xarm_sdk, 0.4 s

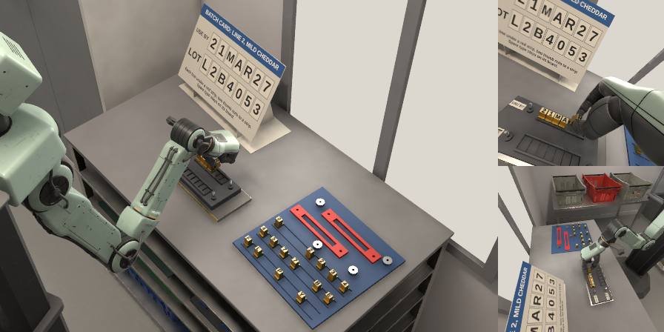R 618 -116 879, 8 17 -98, 87 -50 -1, 1, tips 20 43 148, 22 71 150, 8 54 76, -13 52 67. Camera -517 -743 2249, 62 28 -73, 42 -91 0
arm.set_servo_cartesian([618.3, -115.9, 879.1, -179.2, -10.8, 60.0])
arm.set_gripper_position(5)
arm.move_thumb(20.1, 42.7, 148.4)
arm.move_index(21.7, 70.6, 149.7)
arm.move_middle(8.1, 54.3, 75.9)
arm.move_ring(-13.4, 51.6, 67.4)

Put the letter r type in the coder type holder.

arm.set_servo_cartesian([617.5, -112.6, 860.2, -180.3, -10.6, 59.7])
arm.set_gripper_position(0)
arm.move_thumb(20.8, 53.3, 145.1)
arm.move_index(23.3, 60.3, 146.2)
arm.move_middle(8.0, 54.0, 76.1)
arm.move_ring(-13.4, 50.8, 67.9)
